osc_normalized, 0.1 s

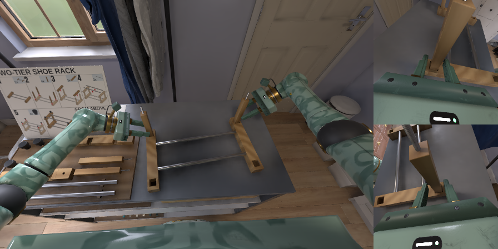R 541 -274 90, -9 77 -64, 99 12 0, 38. L 488 146 72, 11 -87 -49, -99 -13 1, 38. Base. Camera 123 -4 595, 59 -3 -81, -5 -100 0

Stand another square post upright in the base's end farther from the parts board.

[0.011, -0.073, 0.087, -0.047, 0.017, -0.035, 0.31, -0.008, 0.052, 0.029, 0.000, 0.000, 0.000, 0.31, 0.000, 0.000, 0.000]
